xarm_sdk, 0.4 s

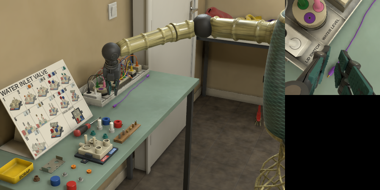R 932 -76 80, 14 -27 -95, -94 -34 -5, 20. Base. Camera -23 1583 906, 39 -82 -41, -90 -43 0
arm.set_servo_cartesian([932.4, -75.8, 79.6, -177.2, -17.7, -71.1])
arm.set_gripper_position(155)
base.move(0.0, 0.0, 0.0)

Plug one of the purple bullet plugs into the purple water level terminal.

arm.set_servo_cartesian([920.4, -83.3, 61.0, -180.0, -1.7, -85.9])
